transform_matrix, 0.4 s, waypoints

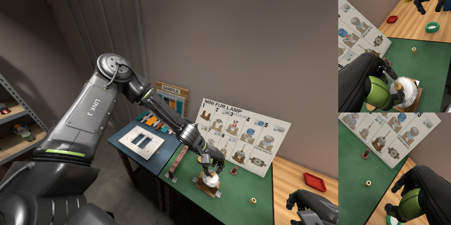R 360 -250 167, -1 1 -100, 100 6 -1, 14, tips 15 26 124, 15 67 126, 6 44 74, -10 40 66, -21 39 59. L 395 -12 140, -20 -18 -96, -64 77 -1, 16, tips 15 -25 124, 15 -69 125, 7 -43 74, -10 -40 66, -22 -40 59. Base. Camera 100 38 633, 71 36 -61, 46 -89 0
right matrix: -0.065 0.998 -0.008 0.360 0.998 0.065 0.006 -0.250 0.006 -0.007 -1.000 0.167; gripper: 0.014; thumb: 0.015 0.026 0.124; index: 0.015 0.067 0.126; middle: 0.006 0.044 0.074; ring: -0.010 0.040 0.066; little: -0.021 0.039 0.059
left matrix: -0.742 -0.638 -0.204 0.395 -0.613 0.770 -0.177 -0.012 0.270 -0.007 -0.963 0.140; gripper: 0.016; thumb: 0.015 -0.025 0.124; index: 0.015 -0.069 0.125; middle: 0.007 -0.043 0.074; ring: -0.010 -0.040 0.066; little: -0.022 -0.040 0.059
base: 0.000 0.000 0.000

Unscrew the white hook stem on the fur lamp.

right matrix: -0.065 0.998 -0.007 0.360 0.998 0.065 0.005 -0.250 0.005 -0.007 -1.000 0.166; gripper: 0.015; index: 0.014 0.068 0.126; little: -0.021 0.039 0.060
left matrix: -0.935 -0.241 -0.259 0.396 -0.230 0.970 -0.075 -0.015 0.269 -0.010 -0.963 0.142; gripper: 0.017; index: 0.015 -0.070 0.125; little: -0.021 -0.040 0.059
